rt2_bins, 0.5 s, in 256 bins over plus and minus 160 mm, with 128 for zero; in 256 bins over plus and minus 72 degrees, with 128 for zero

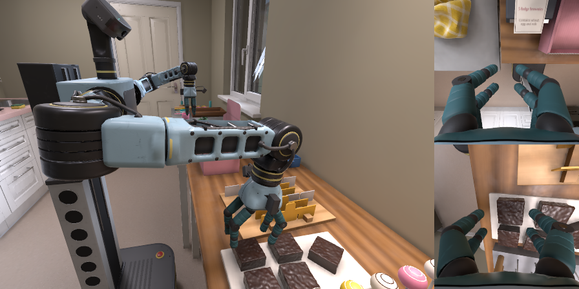R 410 -471 85, -16 -1 -99, 99 5 -16, 71, tips 19 -44 131, 19 44 131, -19 44 131, -19 -44 131. L 357 304 201, 0 0 -100, 0 -100 0, 28, tips 19 22 131, 19 -22 131, -19 -22 131, -19 22 131. Base. Camera 262 -785 420, 21 91 -35, 98 -22 1

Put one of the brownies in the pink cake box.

0 127 128 123 128 128 128 92 128 128 128 128 128 128 128 128 128 128 128 128 128 128 128 128 128 128 192 128 128 128 128 128 128 128 128 128 128 128 128 128 128 128
